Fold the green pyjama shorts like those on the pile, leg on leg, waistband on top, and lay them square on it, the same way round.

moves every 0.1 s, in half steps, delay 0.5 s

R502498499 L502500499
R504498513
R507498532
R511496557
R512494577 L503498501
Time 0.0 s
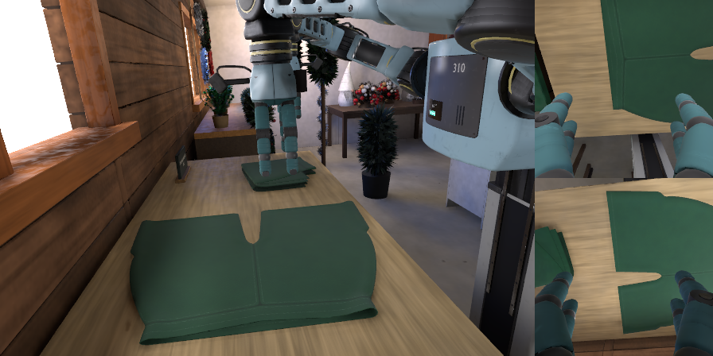C518 R512526473500600500502500400112t519434631i519566631m481566631r481434631e562484530 L501531376500600500499500600111t519566631i519434631m481434631r481566631e552488320

R513494594
R514494605
R517494614
R519492623
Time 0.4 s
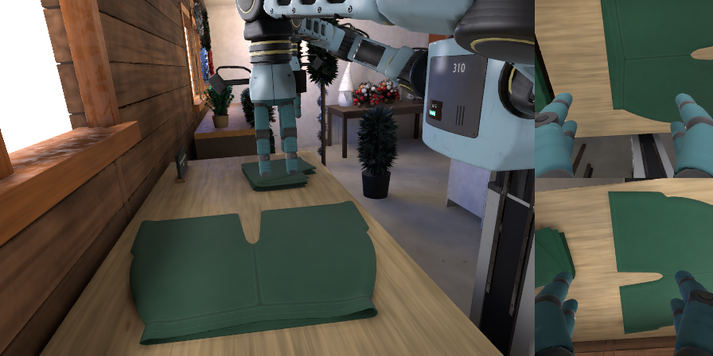C518 R513526476500600500501500400112t519434631i519566631m481566631r481434631e563484531 L501531376501600500499500600111t519566631i519434631m481434631r481566631e552488320

R520492629
R521492635
R521492640
R522492641
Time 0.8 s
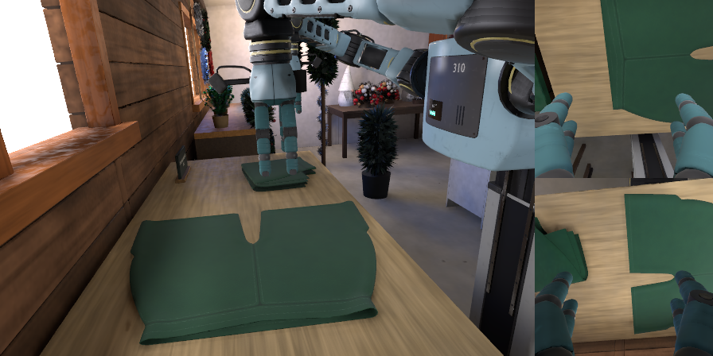C518 R514525491500600499502499400112t519434631i519566631m481566631r481434631e570489537 L501531376501600500499500600111t519566631i519434631m481434631r481566631e552488320

R521492640
R519492636e538514508
R519492631e532502506
R520492624e526496503
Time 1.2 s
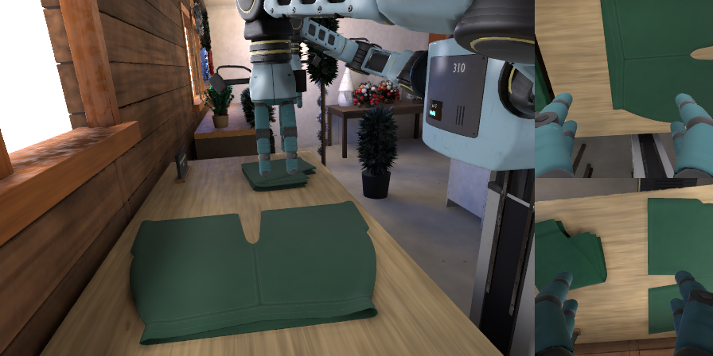C518 R517524511500600499502499400112t519434631i519566631m481566631r481434631e580496543 L501531376501600500499500600111t519566631i519434631m481434631r481566631e552488320

R518492616e521492501
R517492606e515488499
R513492594
R513492583
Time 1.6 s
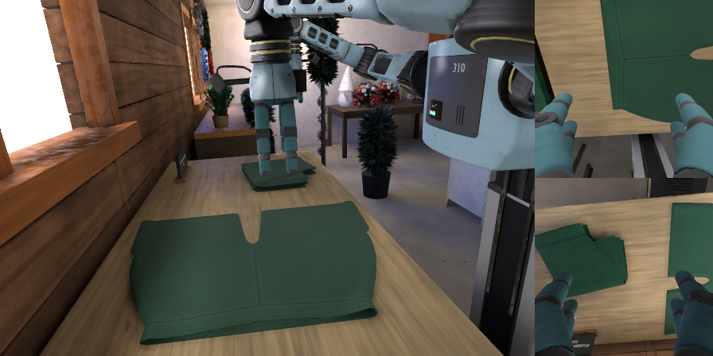C518 R520523533500600499502499400112t519434631i519566631m481566631r481434631e587501546 L501531376501600500499500600111t519566631i519434631m481434631r481566631e552488320

R511494562
R507494537
R505496515
hold
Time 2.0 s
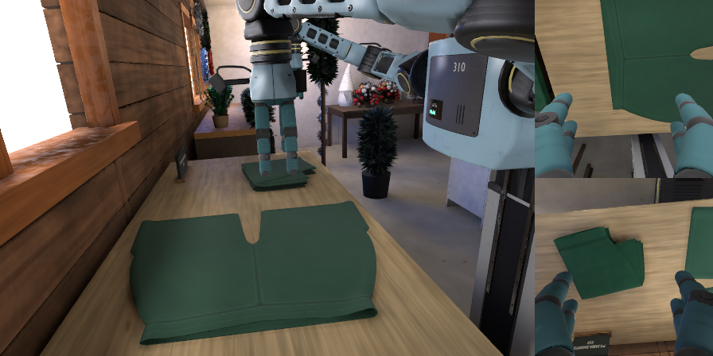C518 R522522552500600498502498400112t519434631i519566631m481566631r481434631e591500547 L501531376501600500499500600111t519566631i519434631m481434631r481566631e552488320

hold
hold
hold
hold
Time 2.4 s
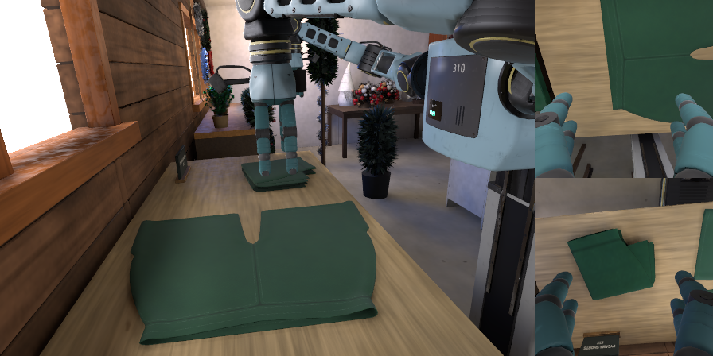C518 R523521561500600499502499400112t519434631i519566631m481566631r481434631e591499546 L501531376501600500499500600111t519566631i519434631m481434631r481566631e552488320

R504498496
hold
hold
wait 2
B504500502
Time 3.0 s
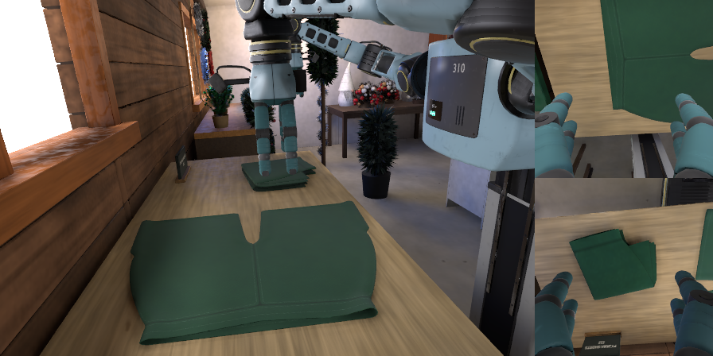C518 R523521562500600500501500400112t519434631i519566631m481566631r481434631e591498546 L501531376501600500499500600111t519566631i519434631m481434631r481566631e552488320

B513499507
R499498498 B526499514
B538498520
B546498524
B550498525
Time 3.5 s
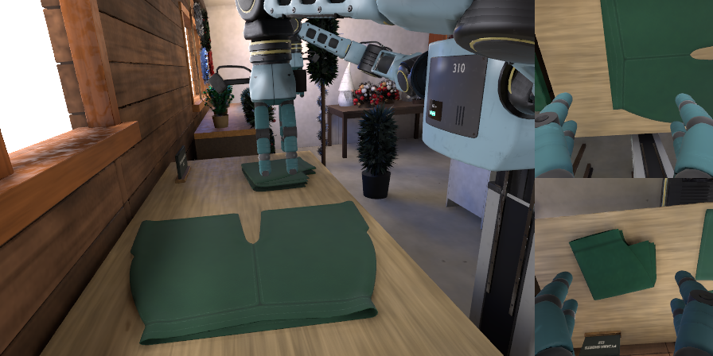C518 R524521561500600500501500400112t519434631i519566631m481566631r481434631e591499546 L501531376501600500499500600111t519566631i519434631m481434631r481566631e552488320

B549499525
B544499523
B534499518
B522499512
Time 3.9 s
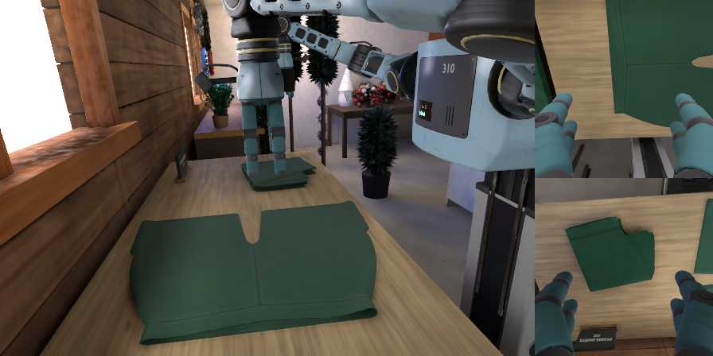C518 R510521558500600500505500400112t519434631i519566631m481566631r481434631e577498545 L495530373500600500495500600111t519566631i519434631m481434631r481566631e546488318

B510499505
hold
hold
hold
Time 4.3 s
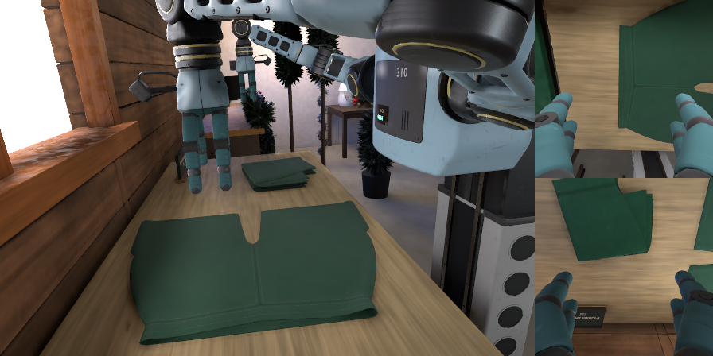C518 R479521550501600500512500401112t519434631i519566631m481566631r481434631e549499542 L476531364501600500488500599111t519566631i519434631m481434631r481566631e533488313

hold
hold
hold
hold
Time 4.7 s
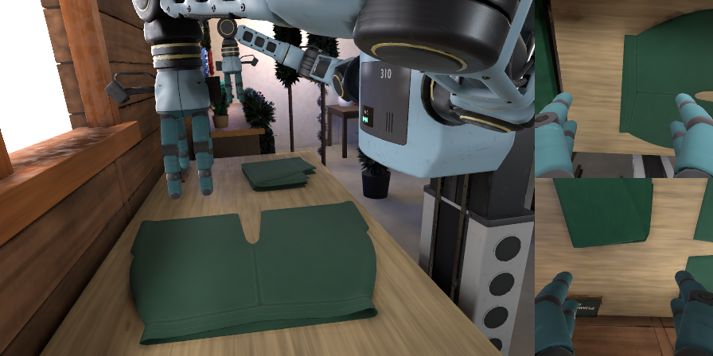C518 R471521548500600500514500401112t519434631i519566631m481566631r481434631e540499541 L473531361501600500486500599111t519566631i519434631m481434631r481566631e530488311

hold
hold
hold
R500500496t500501500i500499500m500499500r500501500 Lt500499500i500501500m500501500r500499500
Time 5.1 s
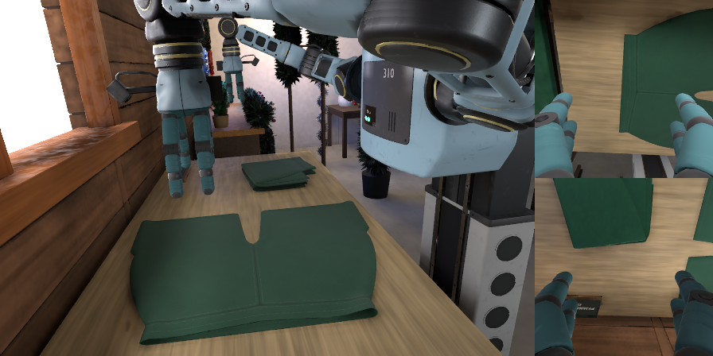C518 R471521547500600500514500401112t519434631i519566631m481566631r481434631e540498541 L472531361501600500486500599111t519566631i519434631m481434631r481566631e530488311

R495506485499500503500t500503501i500496502m500496502r500504502 L497506499499500503500t500497501i500505502m500505502r500495502
R487514470500500504500t500508502i500488503m500488503r500512503 L494512501500500504500t500492503i500512504m500512504r500488504
R479524454499500507500t500503501i500496501m500496501r500504501 L490520503499500507500t500497501i500504502m500504502r500495502
R473530446499500507500t500509502i500486503m500486503r500514503 L487526502499500507500t500492502i500513503m500513503r500487503
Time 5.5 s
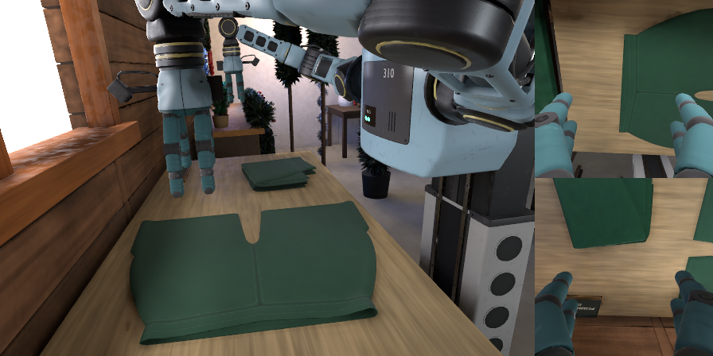C518 R471521548500600500514500401112t519434631i519566631m481566631r481434631e540499541 L473531361500600500486500599111t519566631i519434631m481434631r481566631e530488311

R467534438498502510500t500499499i500503499m500503499r500497499e488512499 L483530502500502509500t500500498i500498497m500498497r500502497
R464538433498502510500t500506501i500492502m500492502r500508502 L481532503500502509500t500500498r500503497
R461542426498502510500t500499498i500504497m500505497r500496497 L479534504499502512500t500501498i500495497m500495497r500504497
R459544422497500513500t500500498i500503497r500497497 L480536505499500512500t500499500i500501500m500501500r500499500
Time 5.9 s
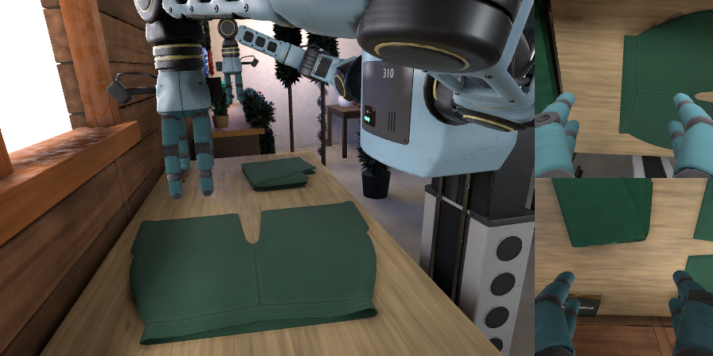C518 R470522546499600500514500401108t519437632i519562633m481562633r481438633e540499541 L472531361500600500486500599108t519563632i519438633m481438633r481562633e530488311

R456546417497500513500t500500498i500504497m500504497r500496497 L478538504499500512500t500490502i500516503m500516503r500484503
R452548412496500515500t500503499i500500498m500500498r500500498 L476540505500500513500t500496500i500504500m500504500r500497500
R449552407496502515500i500497499m500497499r500503499 L474542506498502514500t500498499r500500498
R447554403496502515500t500504500i500496500m500496500r500504500e463492485 L474546506498502514500t500500499i500497498m500497498r500503498
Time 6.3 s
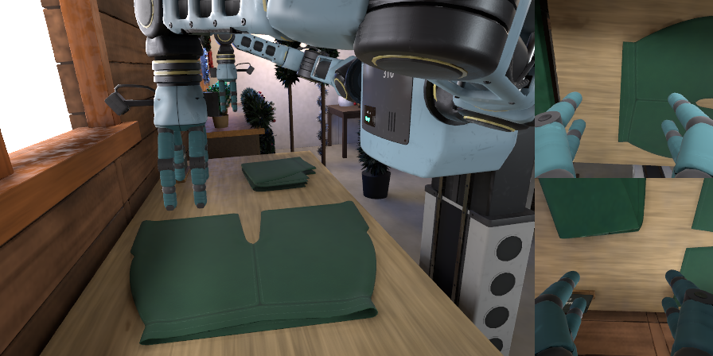C518 R465527537495600500514501401098t519442633i519556634m481556634r481444634e539500541 L469536362496600499487500599100t519559632i519443633m481443633r481557633e529490311

R446556402496502515500i500496500m500495500r500504500 L473546504498502514500t500498499i500500498m500500498r500499498
R446556402496500515500t500506501i500492501m500492501r500508501 L473546504498502514500t500496501i500505501m500505501r500494501
R445558400496500515500t500503500i500496500m500496500r500504500 L471546505499502516500t500487501i500518501m500518501r500481501
R445558400496500515500t500506501i500492501m500492501r500508501 L471546505499502516500t500496500i500504500m500504500r500496500
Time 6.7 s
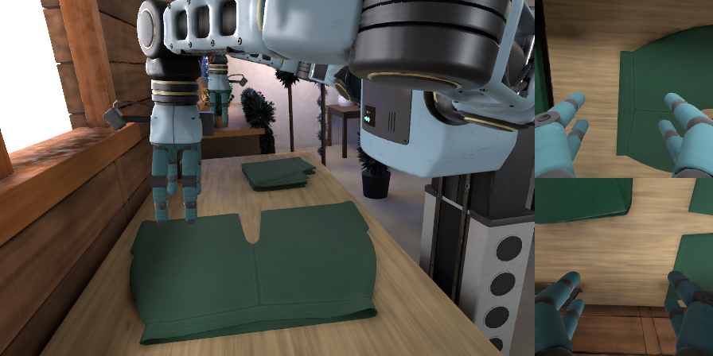C518 R457535525490599499513501401097t519444631i519558631m481558631r481443631e536499540 L465542363490599499487500599087t519553633i519449633m481449633r481550634e528492312

R445556400497500517500t500513500i500481500m500481500r500519500 L472546507499502516500
R445556400497500517500t500502500i500497500m500497500r500503500e440484456 L472546507499500516500t500498499i500502499m500502499r500497499
R447554403497500517500t500509499i500487499m500487499r500513499 L474546506500500513500t500502499i500498499m500498499r500502499
R448552405496502515500t500497499i500505499m500504499r500495499 L474544506500500513500t500495500i500507500m500507500r500492500
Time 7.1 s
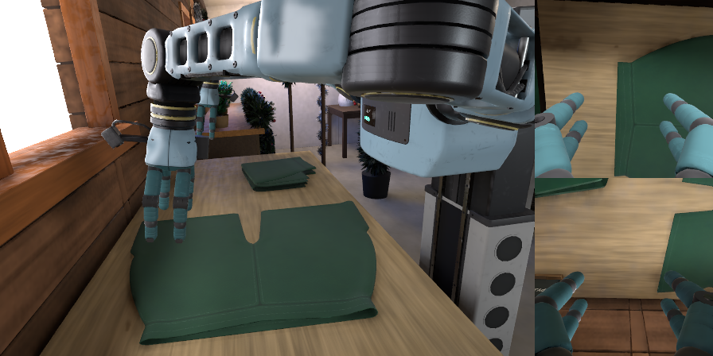C518 R448544510483598499512501401088t519449631i519552631m481552631r481448631e530497537 L460549364483598498488500599087t519552631i519448631m481448631r481552631e526495313

R451550411496502515500i500504499m500504499 L476540505500502513500t500499500i500499500m500499500r500500499
R453548414497500513500t500498500i500504500m500504500r500496500 L476540505498502514500t500493500i500508500m500508500r500491500
R455546420497500513500i500501500r500499500 L478536504497502513500t500500499i500499500m500499500r500500499
R459542422497500513500t500501500 L480536505499502512500t500494499i500509499m500509499r500490499
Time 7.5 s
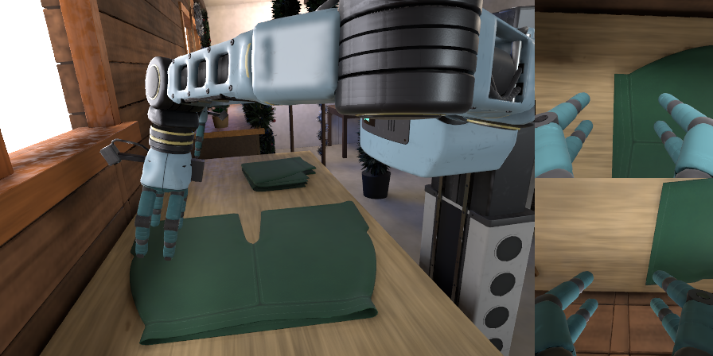C518 R439553495475597498512501401065t519458632i519539632m481540632r481461632e521495531 L455557365475597497489500599076t519546631i519454632m481454632r481545632e524498313

R462540429497500513500t500505500i500492500m500492500r500507500 L482532504499500512500t500499500i500500499m500500499r500501500
R465536435497500513500i500496500m500496500r500504500e457508445 L484530504500500509500t500497500i500503499m500503499r500500501e492508511
R469532442498500510500t500508500i500490499m500490499r500510499 L486526503500500509500
R472526449498500510500t500501500i500499500m500499500r500501500 L487522504499502507500i500501500m500501500r500501500
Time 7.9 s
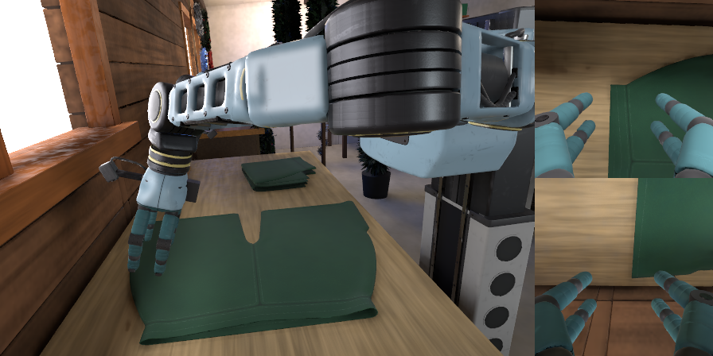C518 R431562480469595497511501401070t519457631i519542631m481542631r481458631e511494523 L450564366468595497489500599069t519543631i519457632m481457632r481541631e523501315

R482516464i500501500m500501500r500499500
hold
hold
L503500501501500502500
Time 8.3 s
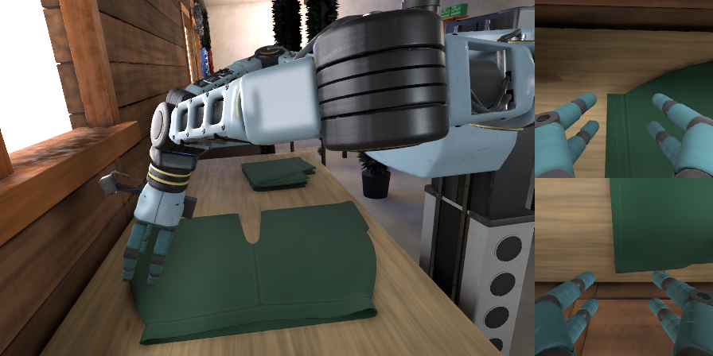C518 R424569469463593496510500401061t519461631i519538631m481538632r481461631e503496515 L447569367463593496489500599061t519539631i519461631m481461631r481537631e521503316

hold
hold
hold
L502498499
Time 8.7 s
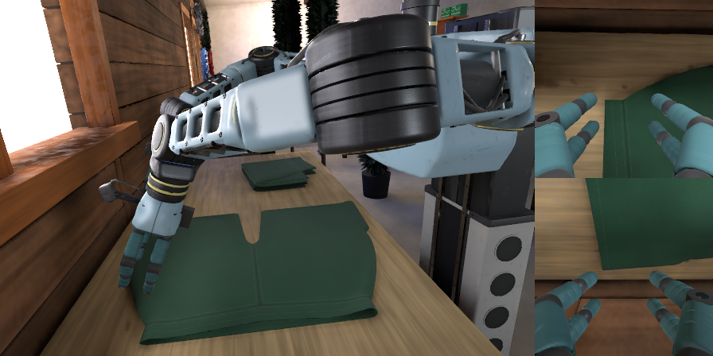C518 R420572462460592496510500401058t519462631i519537631m481537631r481463631e500497509 L445572368460592496490500600060t519538631i519462631m481462631r481538631e520504317

hold
R503498501 L504496498
hold
hold
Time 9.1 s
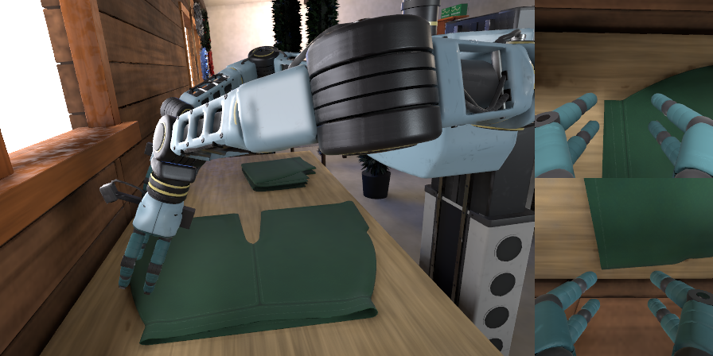C518 R420572462460591496510500401059t519462631i519537631m481537631r481462631e500497509 L445573368459591496490500600059t519538631i519462631m481462631r481538631e520504317

R503500501
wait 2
R495504498 L498504501500498500500
R484510495500498500500 L495512503
R474516493 L491520504500496500500
R469522491500496500500 L489526505500496500500
R466528490 L489532505500496500500
R464534491501494502500 L488536504500494500500
